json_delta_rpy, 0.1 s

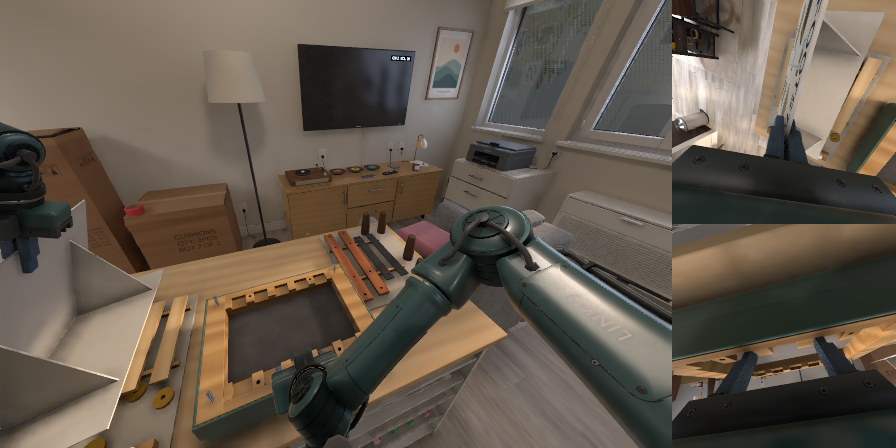R 367 75 92, 62 26 -74, -39 92 0, 79. L 415 549 317, -15 34 -93, 36 -85 -37, 3. Base. Camera 123 2 581, 85 1 -52, 1 -100 0

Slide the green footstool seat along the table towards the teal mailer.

{"right": {"position": {"x": -1.0, "y": -0.8, "z": 0.1}, "rotation": {"roll": 0.1, "pitch": 0.0, "yaw": 0.2}, "grip": 0.62}, "left": {"grip": 0.04}}
